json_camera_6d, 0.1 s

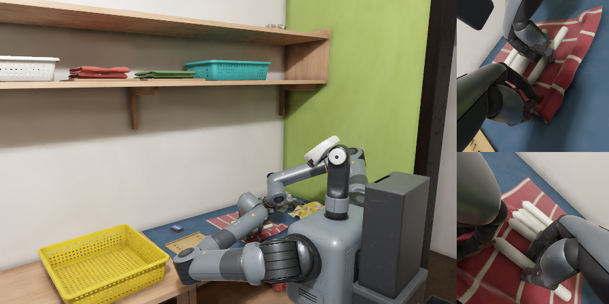R 131 350 1496, 2 98 20, -63 -15 76, 13, tips 17 28 125, 25 59 125, 6 58 125, -13 56 121. L 83 365 1388, 1 98 20, 12 19 -97, 0, tips 19 -58 117, 25 -65 123, 6 -42 122, -13 -53 121. Base. Camera 663, -2 -98 -20
{"right": {"position": [0.131, 0.350, 1.496], "rotation": [-0.779, 0.140, -0.612, -0.627, -0.148, 0.765], "gripper": 0.013, "thumb": [0.017, 0.028, 0.125], "index": [0.025, 0.059, 0.125], "middle": [0.006, 0.058, 0.125], "ring": [-0.013, 0.056, 0.121]}, "left": {"position": [0.083, 0.365, 1.388], "rotation": [0.992, -0.033, 0.118, 0.122, 0.193, -0.974], "gripper": 0.000, "thumb": [0.019, -0.058, 0.117], "index": [0.025, -0.065, 0.123], "middle": [0.006, -0.042, 0.122], "ring": [-0.013, -0.053, 0.121]}, "base": [0.000, 0.000, 0.000]}

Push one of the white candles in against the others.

{"right": {"position": [0.130, 0.345, 1.496], "rotation": [-0.779, 0.142, -0.611, -0.627, -0.156, 0.763], "gripper": 0.000, "thumb": [0.017, 0.042, 0.121], "index": [0.025, 0.053, 0.123], "middle": [0.006, 0.054, 0.124], "ring": [-0.013, 0.053, 0.121]}, "left": {"position": [0.083, 0.365, 1.388], "rotation": [0.992, -0.033, 0.118, 0.122, 0.192, -0.974], "gripper": 0.000, "thumb": [0.021, -0.070, 0.110], "index": [0.024, -0.054, 0.120], "middle": [0.006, -0.038, 0.119], "ring": [-0.013, -0.053, 0.121]}, "base": [0.000, 0.000, 0.000]}
